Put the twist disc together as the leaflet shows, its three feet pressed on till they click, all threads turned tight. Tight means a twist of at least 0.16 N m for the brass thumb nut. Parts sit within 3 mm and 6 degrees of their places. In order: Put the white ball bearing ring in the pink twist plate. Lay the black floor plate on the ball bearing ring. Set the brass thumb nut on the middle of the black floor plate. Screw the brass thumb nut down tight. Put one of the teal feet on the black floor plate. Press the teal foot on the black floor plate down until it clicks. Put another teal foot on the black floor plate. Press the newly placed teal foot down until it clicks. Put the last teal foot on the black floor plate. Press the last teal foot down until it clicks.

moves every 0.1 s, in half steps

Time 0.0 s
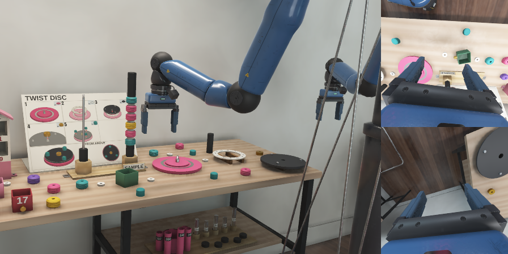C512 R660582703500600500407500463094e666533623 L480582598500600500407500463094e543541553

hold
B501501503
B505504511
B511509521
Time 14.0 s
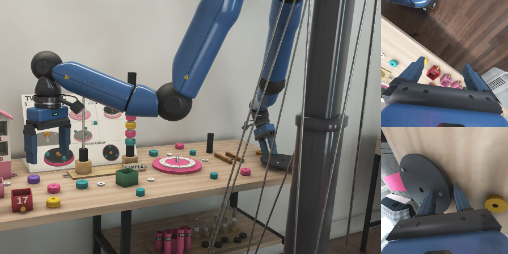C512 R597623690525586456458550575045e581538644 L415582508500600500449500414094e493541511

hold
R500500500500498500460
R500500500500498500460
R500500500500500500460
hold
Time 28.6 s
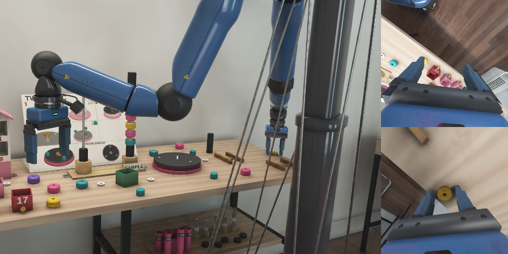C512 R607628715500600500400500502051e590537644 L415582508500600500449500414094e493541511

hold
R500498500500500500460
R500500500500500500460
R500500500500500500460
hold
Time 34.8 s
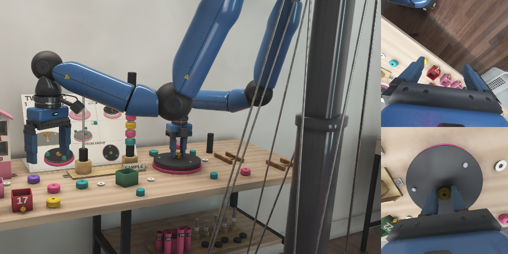C512 R496618653500600500592500539033e564545613 L415582508500600500449500414094e493541511

R500504498500616500500
R500504500500616500500
R500504500500616500500
R500504500500616500500
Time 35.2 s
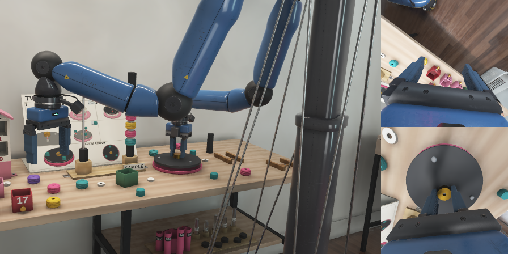C512 R496618653500600500588500453033e564545613 L415582508500600500449500414094e493541511

R500504500500616500500
R500504500500616500500
R500504500500616500500
R500504500500618500500
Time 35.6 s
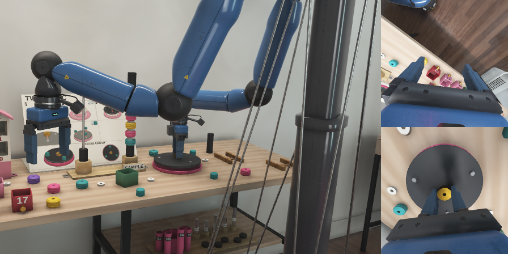C512 R496618653500600500520500402033e564545613 L415582508500600500449500414094e493541511

R500504500500616500500
R500504500500616500500
R500504500500616500500
R500504500500616500500
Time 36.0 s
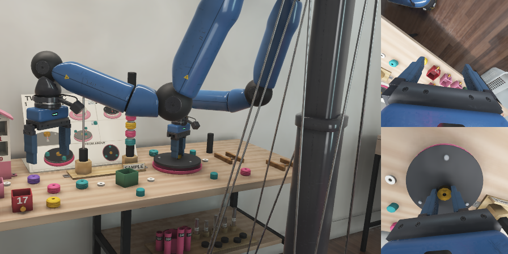C512 R496618653500600500437500422033e564545614 L415582508500600500449500414094e493541511

R500504500500618500500
R500504500500618500500
R500504500500616500500
R500504500500616500500
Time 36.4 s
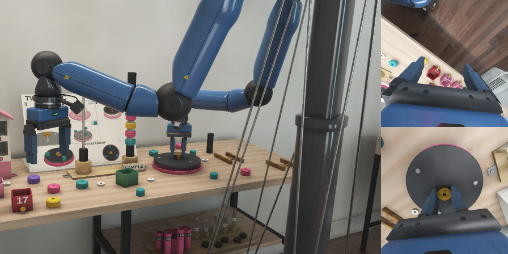C512 R496618653500600500400500500033e564545614 L415582508500600500449500414094e493541511

R500504500500616500500
R500504500500616500500
R500504500500618500500
R500504500500618500500
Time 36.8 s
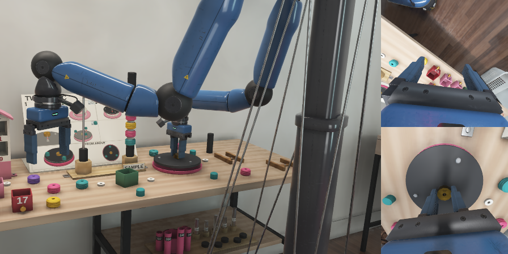C512 R496618653500600500437500578033e564545613 L415582508500600500449500414094e493541511

R500504500500616500500
R500504500500616500500
R500504498500608500500
R500504498500568500500
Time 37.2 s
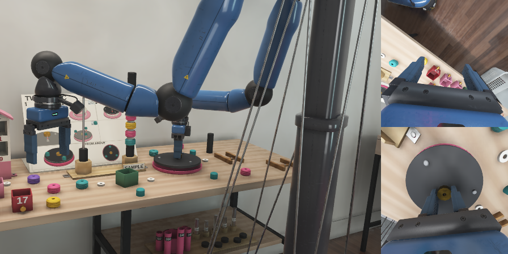C512 R496618653500600500517500598033e564545613 L415582508500600500449500414094e493541511

hold
hold
hold
R500504500500502500510
hold
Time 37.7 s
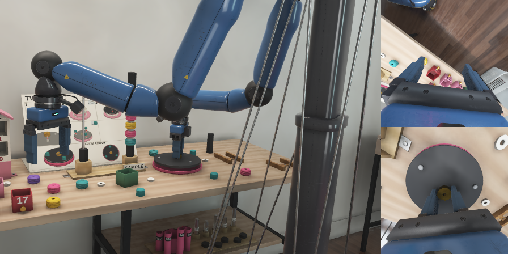C512 R496618653500600500528500596033e564545613 L415582508500600500449500414094e493541511

hold
hold
hold
hold
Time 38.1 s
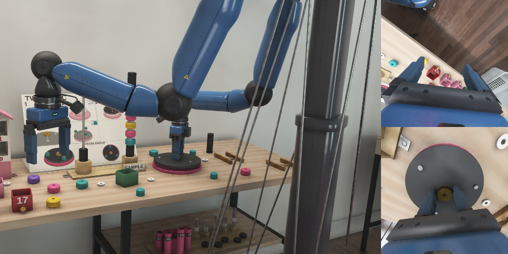C512 R496619653500600500528500596043e564545613 L415582508500600500449500414094e493541511

R502498500500472500500
R502498498500426500500
R500498498500396500500
R500498500500386500500
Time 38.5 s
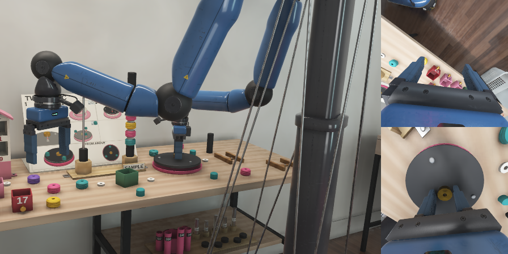C512 R496619652500600500480500598043e564545613 L415582508500600500449500414094e493541511

R500498502500386500500
R500500500500386500500
R500500500500384500500
R500500500500384500500
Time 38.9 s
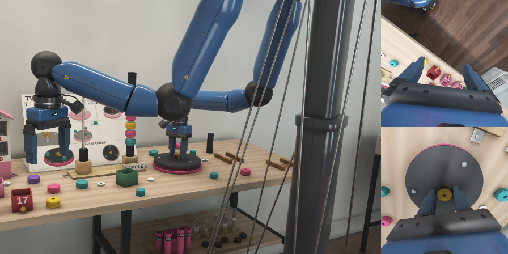C512 R496619652500600500411500546043e564545613 L415582508500600500449500414094e493541511

R500498500500386500500
R500498500500386500500
R500500500500384500500
R500500500500386500500
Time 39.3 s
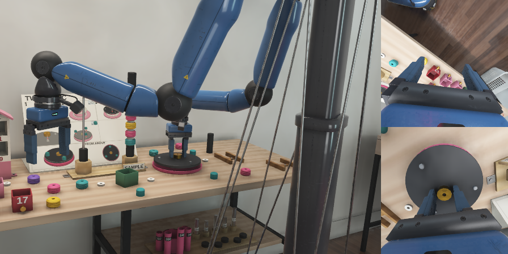C512 R496619652500600500408500461043e564545613 L415582508500600500449500414094e493541511

R500500500500386500500
R500500500500384500500
R502500500500384500500
R502498500500386500500
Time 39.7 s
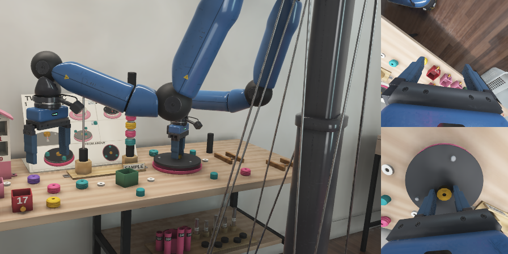C512 R496619653500600500472500404043e564545613 L415582508500600500449500414094e493541511

R500498500500386500500
R500500500500386500500
R500500500502384500500
R500500500502386500500
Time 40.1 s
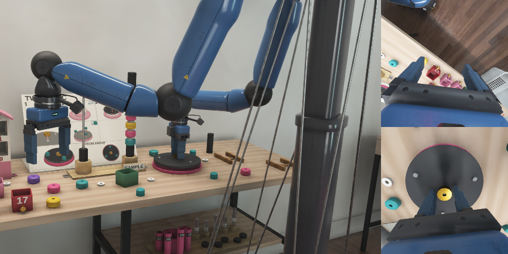C512 R496619653500600500557500418043e564545613 L415582508500600500449500414094e493541511

R500500500500386500500
R500500500500384500500
R500500500500386500500
R500500500500386500500
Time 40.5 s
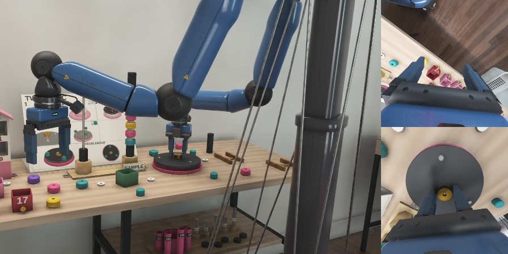C512 R496619653500600500600500492043e564545613 L415582508500600500449500414094e493541511

R500498500500386500500
R500498500500384500500
R502500498500410500460
R502500500500458500460
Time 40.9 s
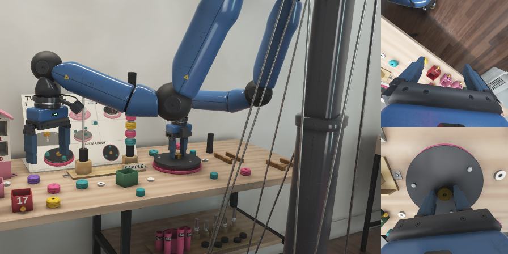C512 R496619652500600500575500566043e564545613 L415582508500600500449500414094e493541511

R500500500500490500460
R500500500500500500465
hold
hold
R500500500500528500500
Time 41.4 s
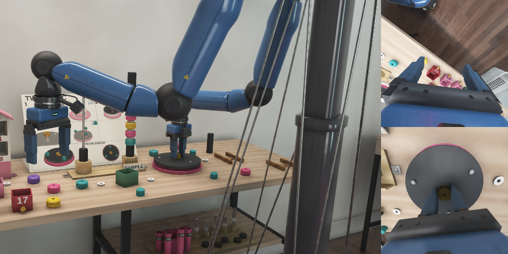C512 R496619652500600500572500569033e564545613 L415582508500600500449500414094e493541511

R500500500500574500500
R500500500500604500500
R500500500500614500500
R500500500500616500500
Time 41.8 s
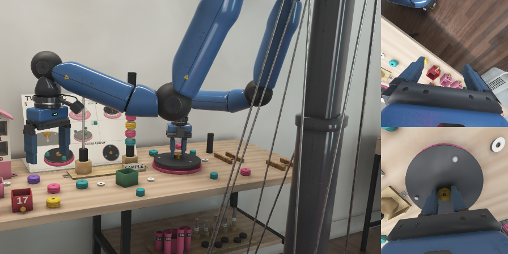C512 R496619652500600500600500506033e564545613 L415582508500600500449500414094e493541511

R500500500500616500500
R500500500500614500500
R500500500500614500500
R500500500500614500500
